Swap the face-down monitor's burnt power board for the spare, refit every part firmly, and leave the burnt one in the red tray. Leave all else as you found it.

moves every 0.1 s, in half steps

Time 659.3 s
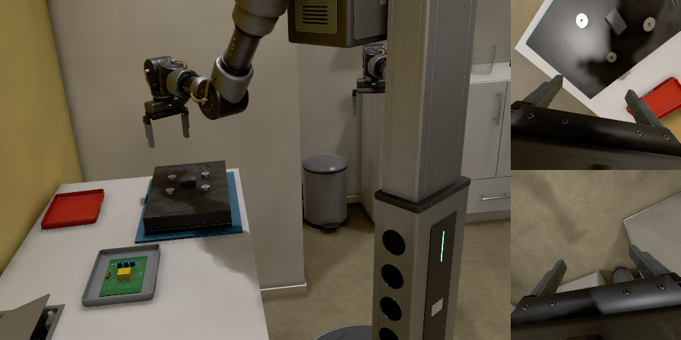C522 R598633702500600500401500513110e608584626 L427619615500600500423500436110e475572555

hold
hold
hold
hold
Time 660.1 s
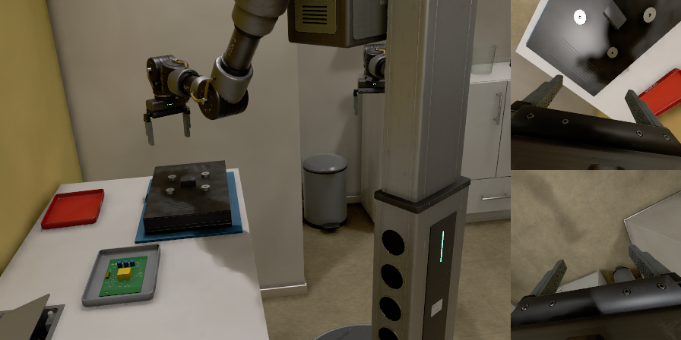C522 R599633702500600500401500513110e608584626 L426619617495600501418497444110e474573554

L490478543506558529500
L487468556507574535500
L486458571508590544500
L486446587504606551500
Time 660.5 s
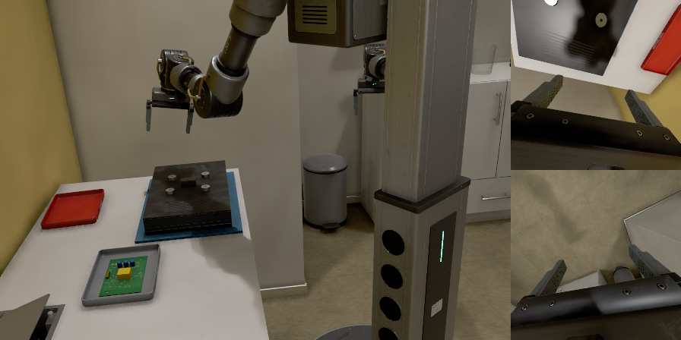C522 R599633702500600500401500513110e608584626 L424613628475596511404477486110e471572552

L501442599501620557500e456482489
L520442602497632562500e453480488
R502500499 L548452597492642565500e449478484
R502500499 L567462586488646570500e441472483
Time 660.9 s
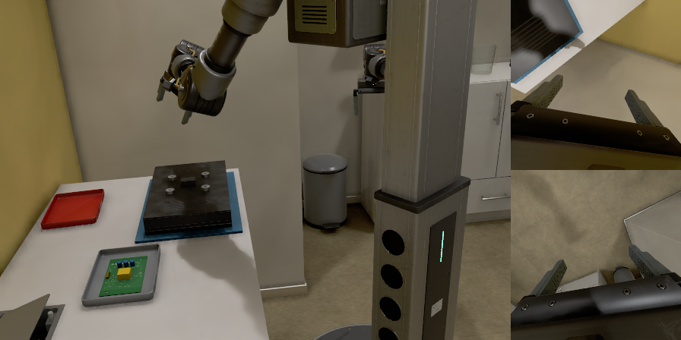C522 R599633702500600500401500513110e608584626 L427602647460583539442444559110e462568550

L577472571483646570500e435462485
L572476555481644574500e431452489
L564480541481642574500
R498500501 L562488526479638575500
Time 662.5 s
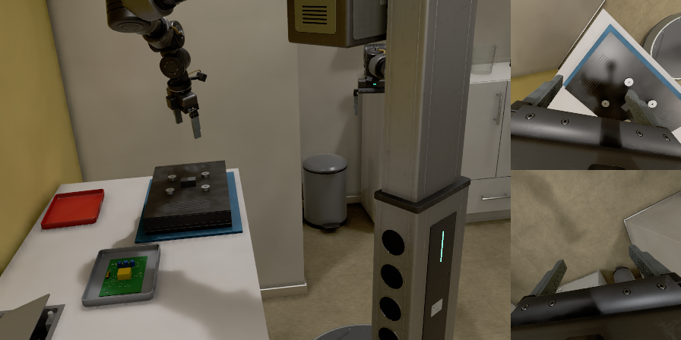C522 R599633702500600500401500513110e608584626 L439613619503598520551515416110e425515553

R500500500 L444496417473536509500e489456497
L451492429478528506500e491462496
L462492443481520504500e495472499
L472492461488514503500
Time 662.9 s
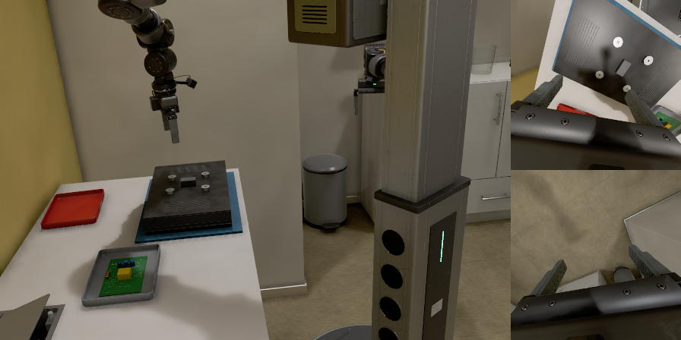C522 R599633702500600500401500513110e608584626 L430612605501600504533503406110e423508552

L485496479492508502500
L494498490
hold
hold
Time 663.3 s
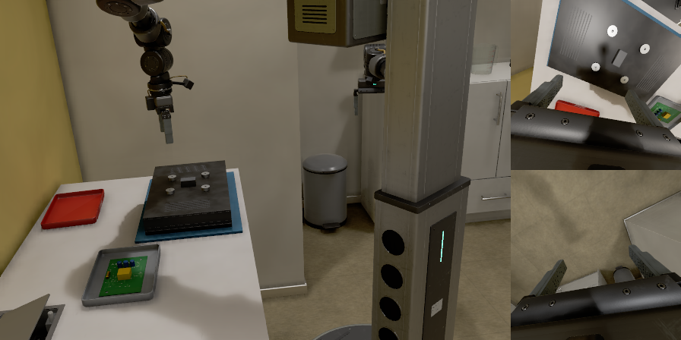C522 R599633702500600500401500513110e608584626 L428611602500600500529500404110e423507552

hold
R500504500e500506500 L500504500e501504502
R500516500e500518500 L500516500e501516502
R500534500e500534500 L500534500e501532502
R500550500e499544498 L501550502e502548503
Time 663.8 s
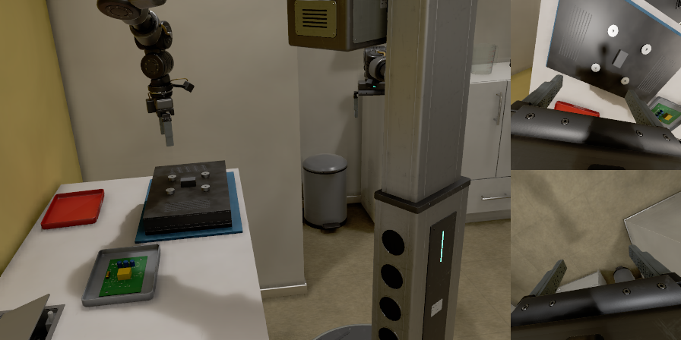C522 R599636702500600500401500513110e608587626 L428614602500600500529500404110e423510552

R500558500e497548499 L500558500e502554503
R500556500e497548499 L500556500e501554502
R500548500e500548500 L499548498e500548500
R500544500e500548500 L500544500e500546500
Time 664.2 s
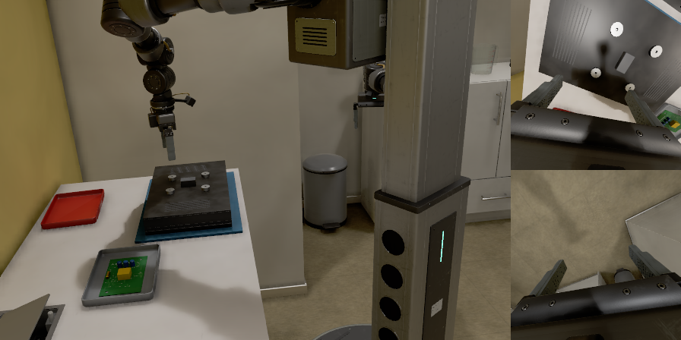C522 R599647702500600500401500513110e607596626 L428625602500600500529500404110e424520552

R500546500e500548500 L500546500e500546500
R502548499e500548500 L500548500e500550500
R499546498e502548499 L500546500e500548500
R499534498e505546501 L500534500e498538497
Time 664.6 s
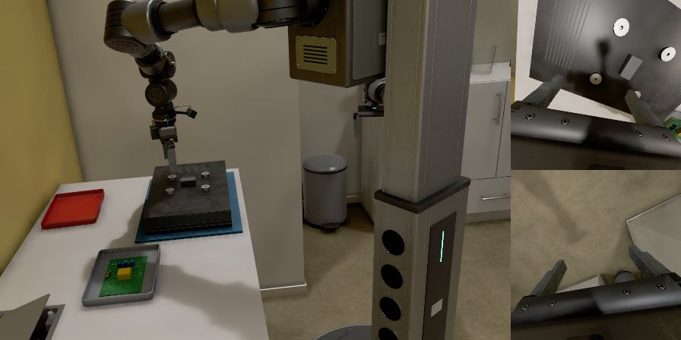C522 R599656702500600500401500513110e608606626 L428634602500600500529500404110e424529552

Re504530502
hold
R501498502
hold
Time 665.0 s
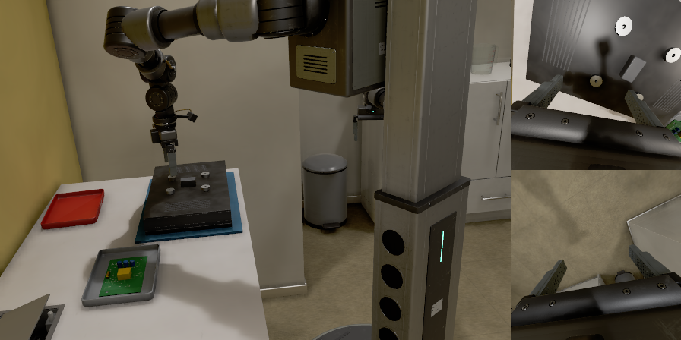C522 R599658702500600500401500513110e608609626 L428636602500600500530500404110e423531552

hold
L500502500
L500502500499502498460
L500502500499506498460
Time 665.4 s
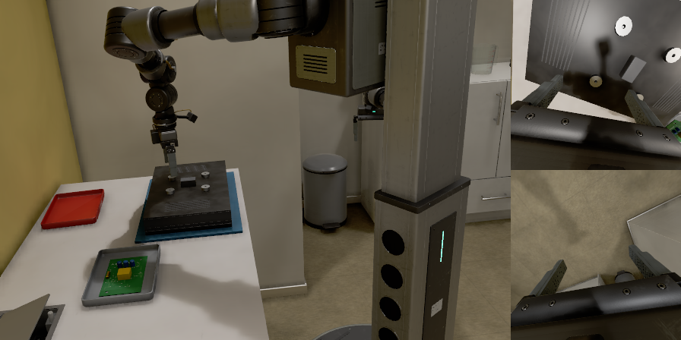C522 R599658702500600500401500513110e608609626 L428636602500600500529500404110e423532552

L500502500499506498460
hold
L500500500500500500460
L499500498500500500460
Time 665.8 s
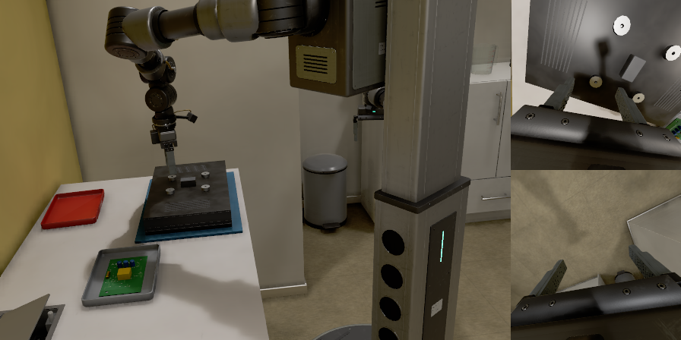C522 R599658702500600500401500513110e608609626 L428637602501600500527499404066e423532553

L499500498500500500472
hold
hold
L500514500501506502500
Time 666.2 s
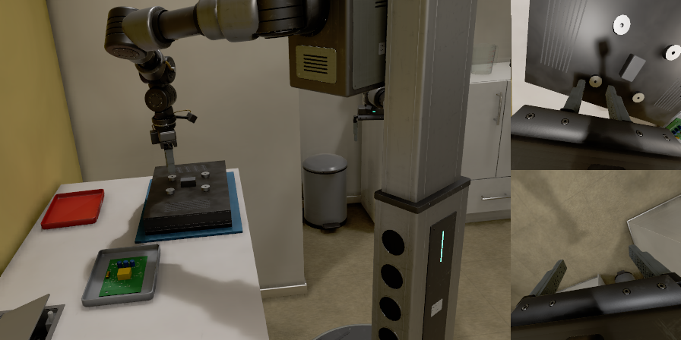C522 R599658702500600500401500513110e608609626 L428637602501600500527499404038e423532552

L500528500501510502500
L502538499500512500500
L500534500500512500500
L500530500500512500500
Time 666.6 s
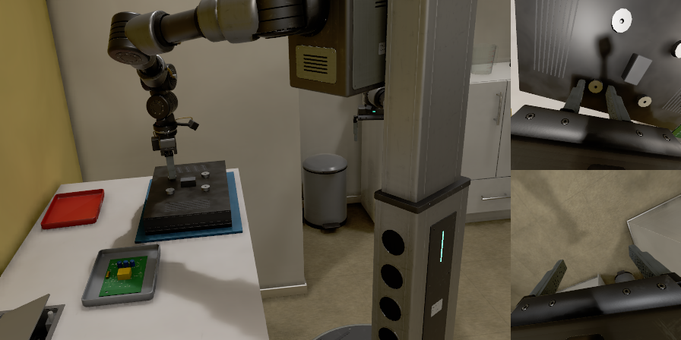C522 R599658702500600500401500513110e608609626 L428643602500600500520500402038e425535554

L500522500500512500500
L502512499500508500500
hold
L500500500
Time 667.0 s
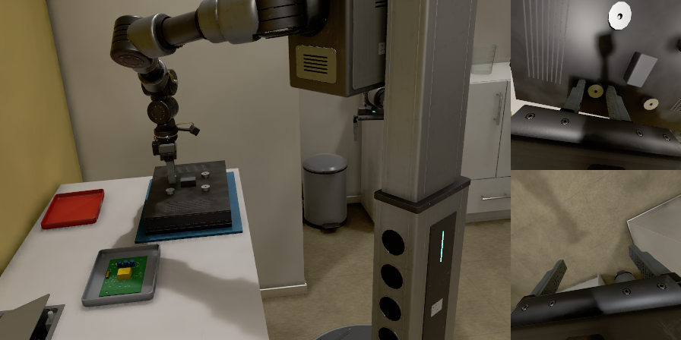C522 R599658702500600500401500513110e608609626 L428645602500600500514500401038e425537555

hold
hold
L500500500500500500482
hold
hold
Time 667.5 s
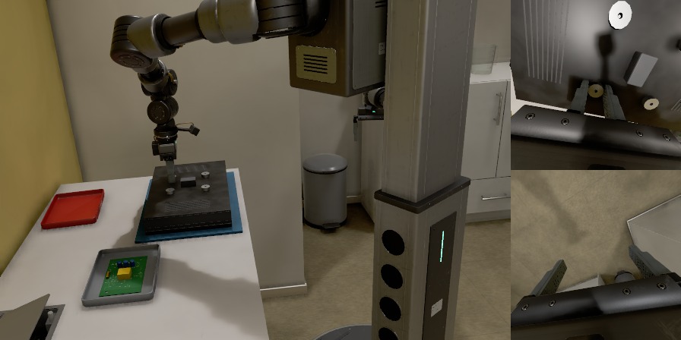C522 R599658702500600500401500513110e608609626 L428645602500600500514500401024e425537555

hold
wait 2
L502500499500488500500
L502500499500466500500
L502500499500436500500
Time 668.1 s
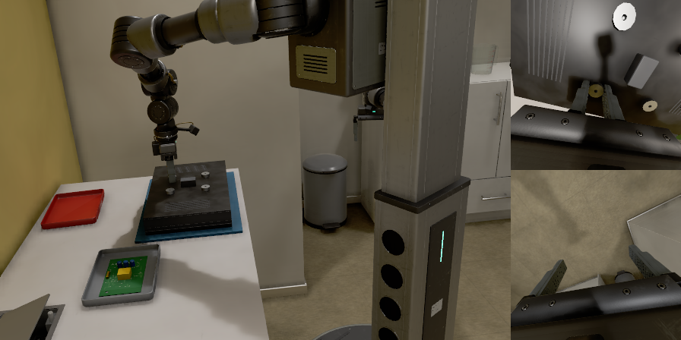C522 R599658702500600500401500513110e608609626 L428645602500600500523500403024e425538554

L502500499500406500500
L502500499500384500500
L500500500500376500500
L500500500500374500500
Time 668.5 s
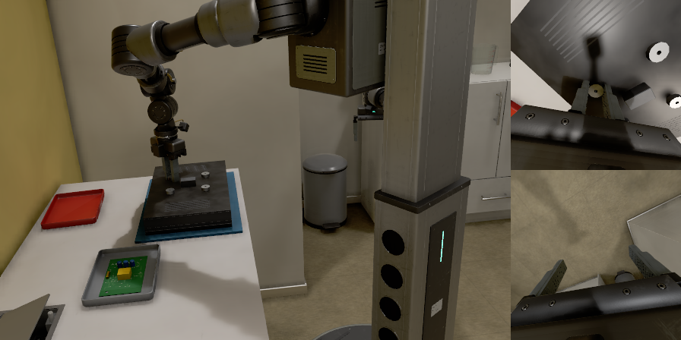C522 R599658702500600500401500513110e608609626 L428645602500600500580500440024e425542552

L500500500500376500500
L500500500500376500500
L500500500500376500500
L500500500500376500500
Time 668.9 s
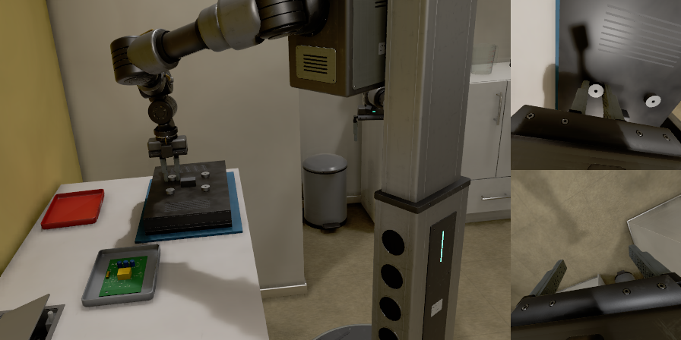C522 R599658702500600500401500513110e608609626 L428645602500600500598500518024e426547549

L500500500501374502500
L500500500501376502500
L500500500500376500500
L500500500500376500500e504516495
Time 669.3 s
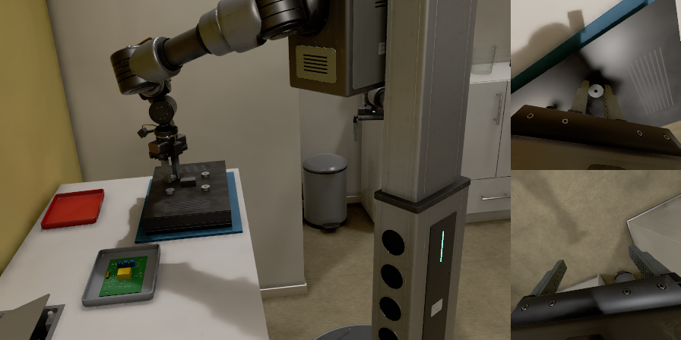C522 R599658702500600500401500513110e608609626 L428645602500600500552500585024e426553547

L499500498500376500500e501504497
L499500498500374500500e499498498
L499500498500374500500e498496501
L499500498500376500500
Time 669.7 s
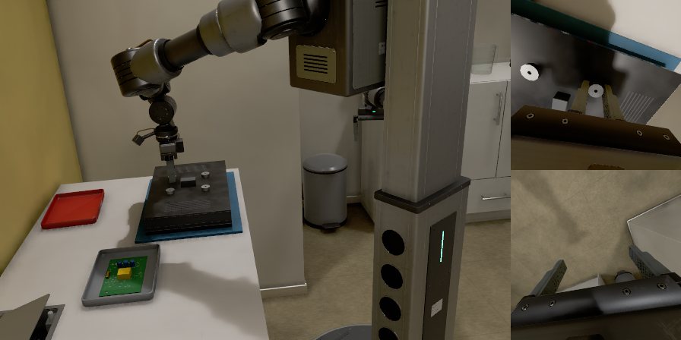C522 R599658702500600500401500513110e608609626 L428645602500600500472500596024e427553546

L499500498500376500500e500502500
L499500498500376500500e498496501
L499500498500376500500
L499498498500374500500e500500500
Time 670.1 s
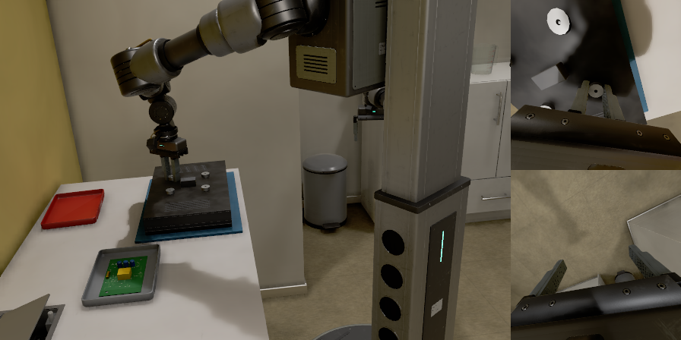C522 R599658702500600500401500513110e608609626 L428645602500600500410500544024e427553546

L499498498500374500500e500500500
L499498498500376500500e499494505
R499500498 L499498498500376500500
L501498497500376500500e499500498
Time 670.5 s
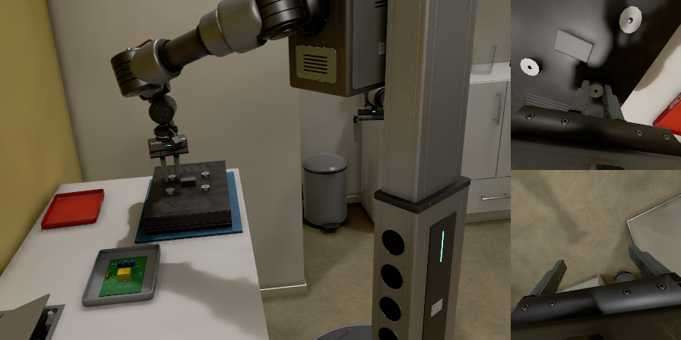C522 R599658702500600500401500513110e608609626 L428645602500600500407500464024e427554546

L501498497500374500500
L501498497500400500500
L501498497500444500500
hold
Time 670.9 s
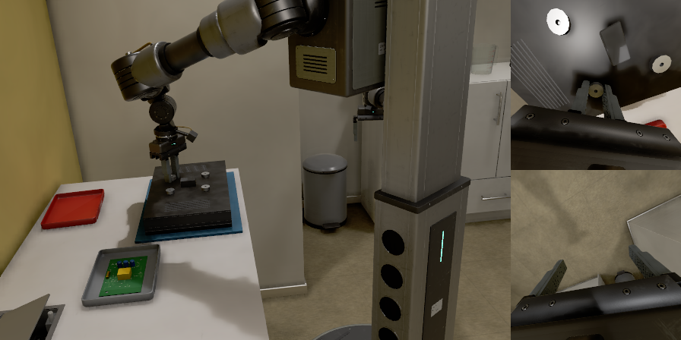C522 R598658702500600500401500513110e608609626 L428645602500600500448500415024e427555546

hold
hold
L500500500500500500500
hold
hold
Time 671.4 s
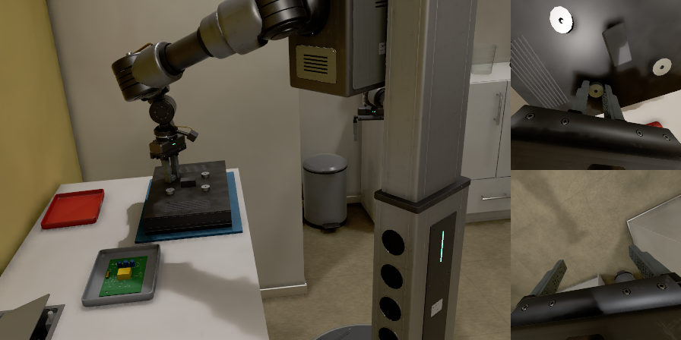C522 R599658702500600500401500513110e608609626 L428645602500600500450500414024e427555546

hold
L502500499500524500510
L502498499500550500508
L502498499500582500500
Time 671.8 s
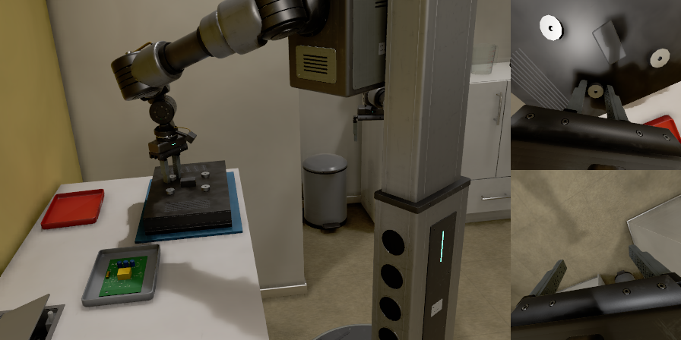C522 R598658702500600500401500513110e608609626 L428645602500600500433500426032e427555546

L500498500500604500500
L500500500500616500500
L498500501500620500500e494474510
L500500500500618500500
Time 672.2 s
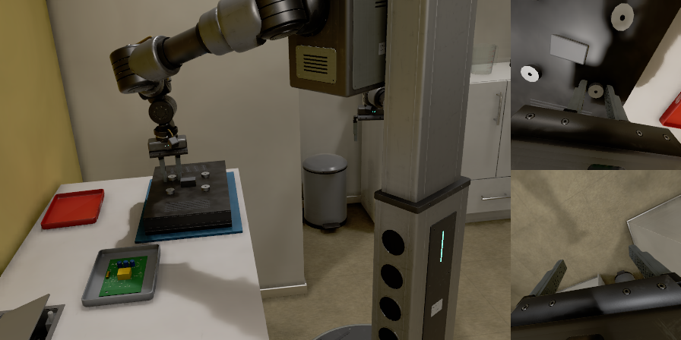C522 R598658702500600500401500513110e608609626 L427645602500600500400500493032e426551547

L500498500500618500500
L502500499500620500500
L500500500500620500500e496472514
L500500500500620500500
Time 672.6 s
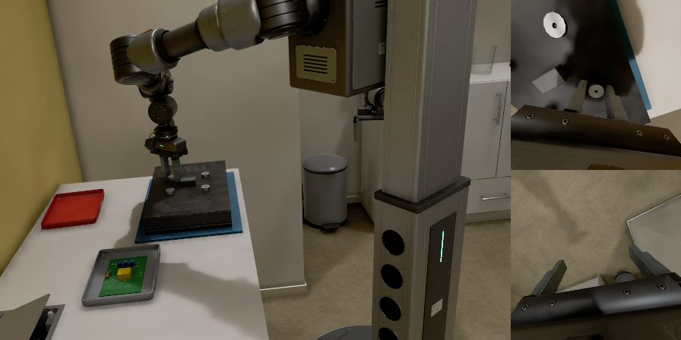C522 R598658702500600500401500513110e608609626 L428645602500600500425500566032e425547549

L500498500500620500500
L500498500500620500500
L500498500500618500500
L500500500500618500500e501472518
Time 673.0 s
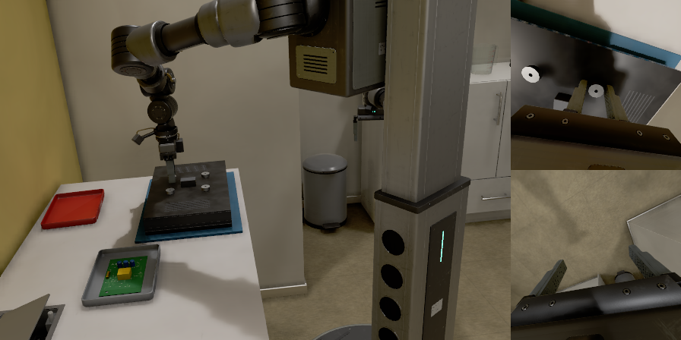C522 R599658702500600500401500513110e608609626 L428645602500600500496500600032e425542552

L500500500500620500500
L500500500500618500500
L500500500500620500500
L500500500502620499500
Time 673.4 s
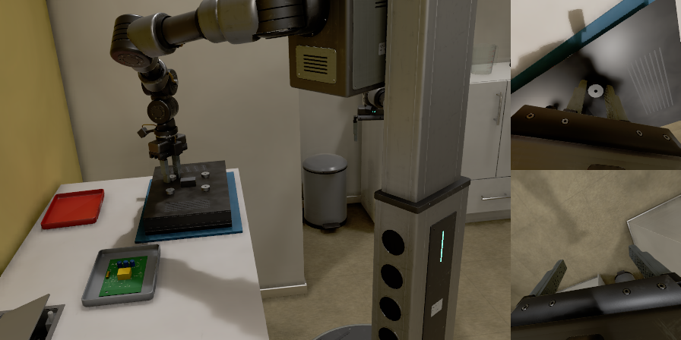C522 R599658702500600500401500513110e608610626 L428645602500600500569500573032e425536555

L500500500502618499500e502486511
L500498500500618500500e501492502
L500498500500618500500e501496502
L500500500500618500500e501498502
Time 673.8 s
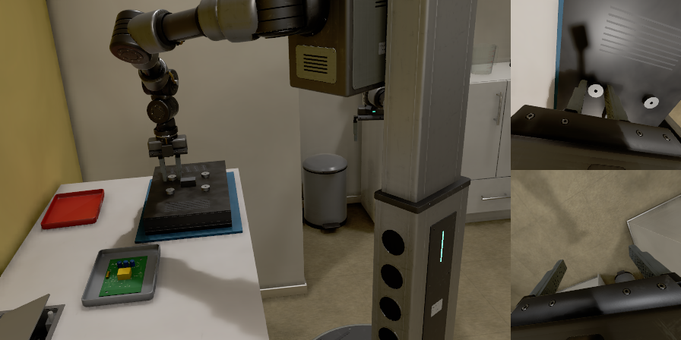C522 R599658702500600500401500513110e608609626 L428645602500600500600500502032e426534556

L500500500500620500500e500500500
L500500500500618500500e500502500
L500500500500618500500e500502500
L500500500500620500500e500502500
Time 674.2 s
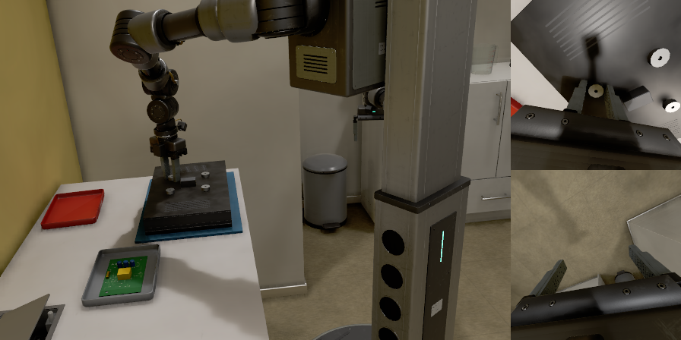C522 R599658702500600500401500513110e608609626 L428645602500600500572500430032e426534556

L502500499500614500500
L501500497500576500500
L500500500500534500500
hold
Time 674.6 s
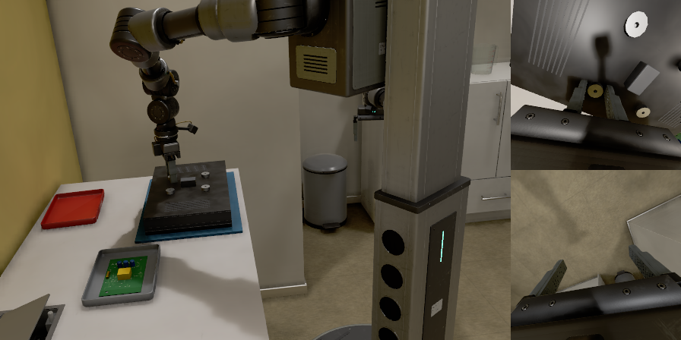C522 R599658702500600500401500513110e608609626 L428645602500600500535500406032e426533557

hold
hold
L500498500500478500488
L500498500500452500500
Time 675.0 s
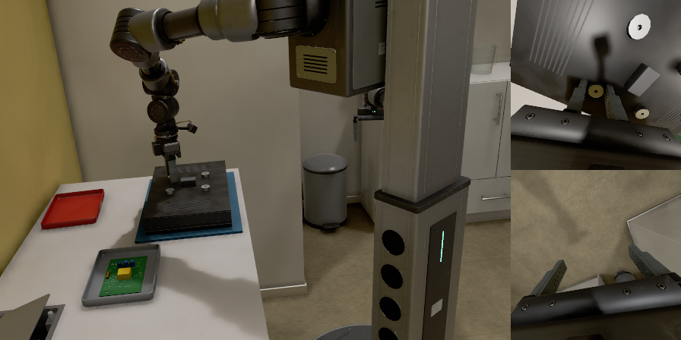C522 R599658702500600500401500513110e608609626 L428645602500600500543500410025e426533557

L499500498500416500500
L500500500500394500500
L500500500500378500500
L500500500500376500500
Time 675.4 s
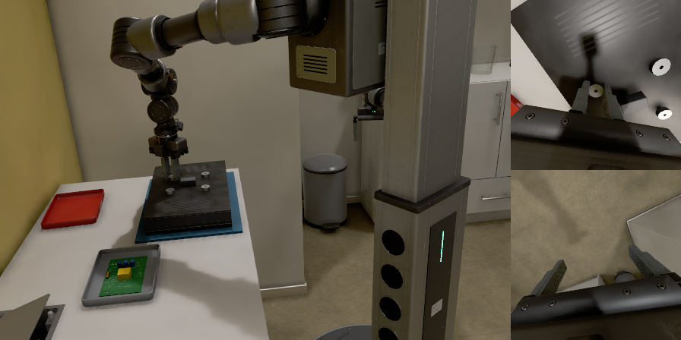C522 R598658702500600500401500513110e608609626 L428645602500600499591500459023e425538554

L500500500500374500500
L500500500500374500500
L500500500501374502500
L500500500501376502500
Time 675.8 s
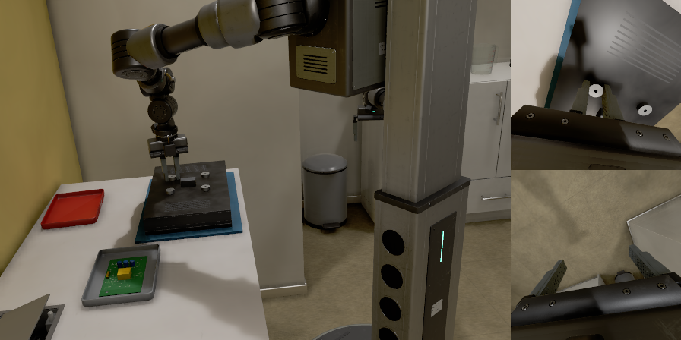C522 R599658702500600500401500513110e608609626 L428645602500600500591500541023e425543551

L500500500500374500500
L502500499500376500500
L502500499500374500500
L500500500500376500500
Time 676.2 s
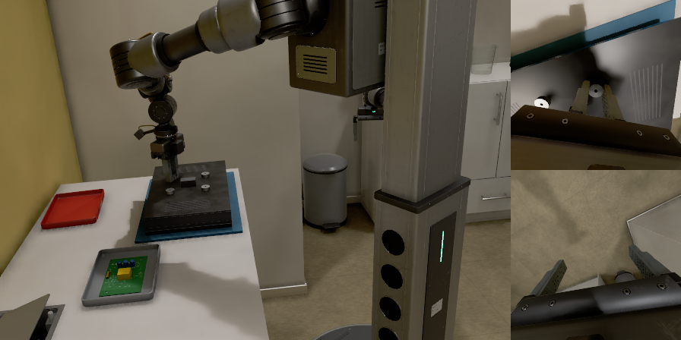C522 R598658702500600500401500513110e608609626 L428645602500600500531500595023e426549548

L500500500500376500500
L500500500500376500500
L500500500500376500500e501510495
L500500500500374500500e501502497
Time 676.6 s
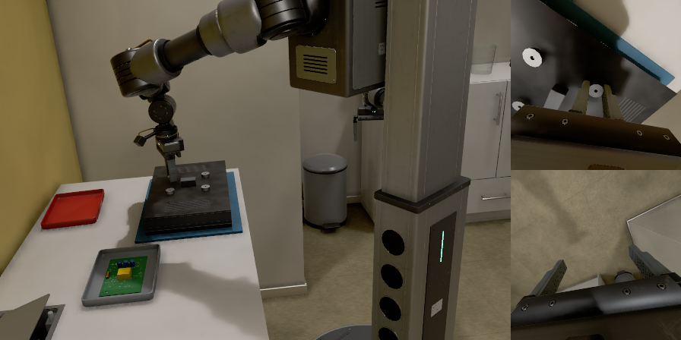C522 R598658702500600500401500513110e608609626 L428645602500600500451500587023e427553547

L500500500500374500500e498496501
L500500500500374500500
L500500500500374500500e500500500
L500500500500374500500e500498500
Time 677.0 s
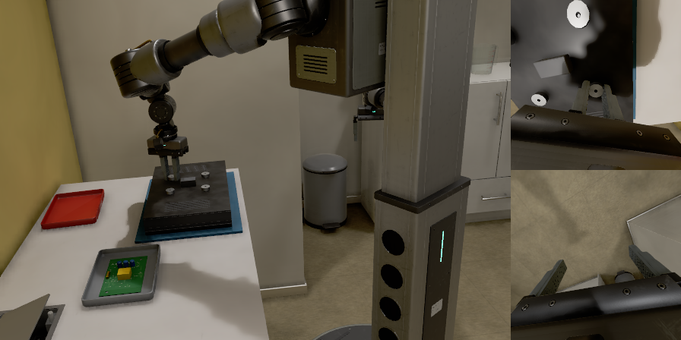C522 R599658702500600500401500513110e608609626 L428645602500600500402500522023e427553546

L500500500500374500500e498494501
L500500500500374500500e500502500
L500500500500376500500e499500503
L500500500500382500500
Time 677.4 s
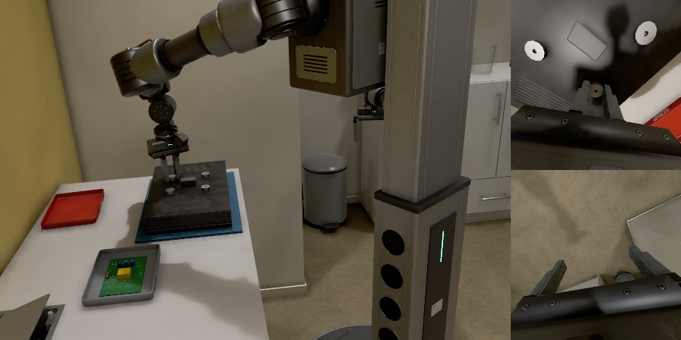C522 R598658702500600500401500513110e608609626 L428645602500600500418500442023e426553546

L500500500500422500500
L500500500500464500500
hold
hold
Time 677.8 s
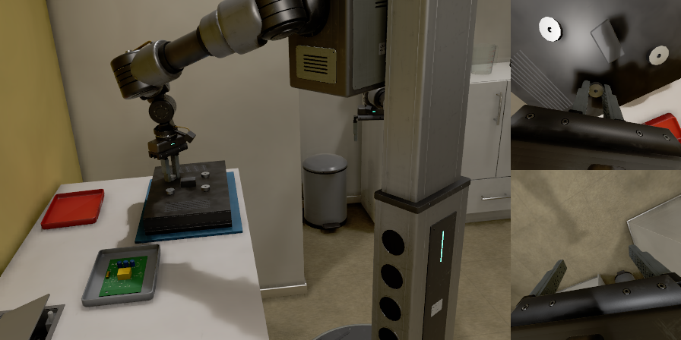C522 R599658702500600500401500513110e608609626 L428645602500600500435500424023e427554546

L500500500500522500509
L500500500500548500500
L500500500500580500500
L500500500500600500500e494476510
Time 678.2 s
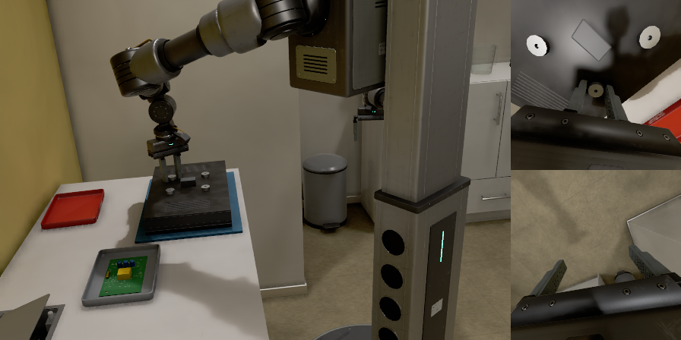C522 R599658702500600500401500513110e608609626 L428645602500600500412500452032e426553546

L500500500500612500500
L500498500500616500500
L502498499500618500500
L502498499500616500500
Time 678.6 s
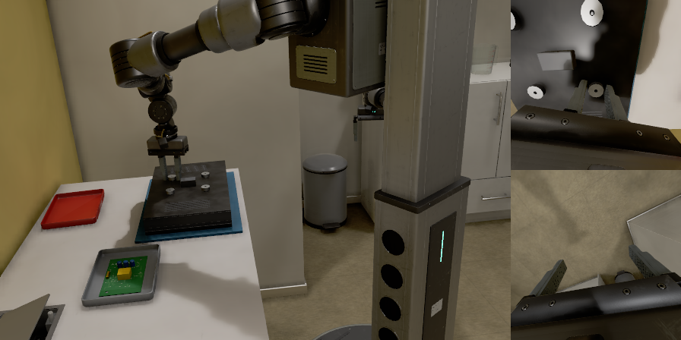C522 R599658702500600500401500513110e608610626 L428645602500600500404500527032e425548548

L500500500500614500500
L500500500500616500500e498472513
L500500500500616500500
L500498500500616500500
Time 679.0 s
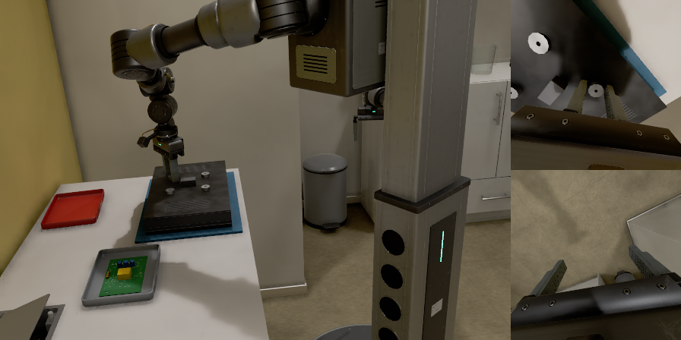C522 R599658702500600500401500513110e608609626 L428645602500600500449500586032e425543550

L500500500500616500500
L500500500500616500500
L500500500502616499500e500470516
L500500500500616500500
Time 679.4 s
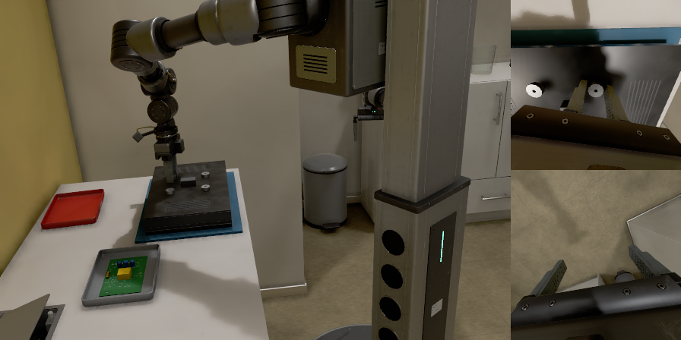C522 R598658702500600500401500513110e608609626 L428645602500600500524500597032e425539553

L500498500500616500500
L501498502500616500500
L500500500502616499500e500484504
L499500498502616499500e498498501
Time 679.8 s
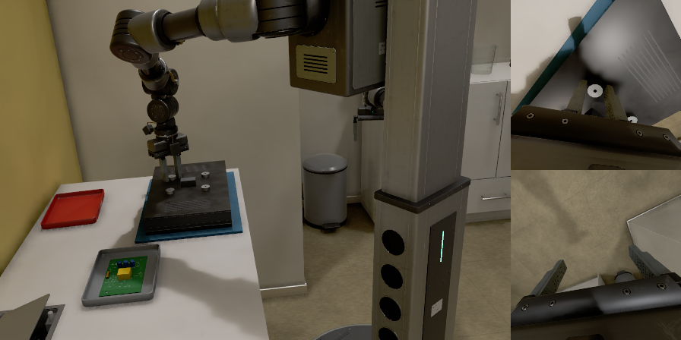C522 R599658702500600500401500513110e608609626 L428645602500600500585500552032e426534556

L501500497500616500500
L499500498500614500500e500500500
L500500500500614500500e501498502
L500500500500616500500e500502500
